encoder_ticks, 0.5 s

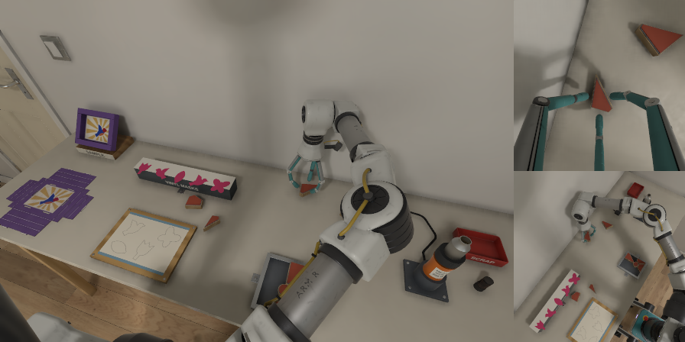R joints -50 144 56 59 -64 84 28, 745 -278 33, 0 0 -100, -98 21 0, 48, tips 0 -31 199, 26 15 200, -26 15 199. Torso joints 153. Base. Camera 123 -298 721, 67 22 -71, 27 -96 -4
1479,3686,2680,2721,1324,3000,2368,48,0,-31,199,26,15,200,-26,15,199,153,0,0,2048

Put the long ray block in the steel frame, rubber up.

1470,3685,2675,2727,1323,2986,2371,47,0,-30,199,24,14,199,-26,15,199,153,0,0,2048
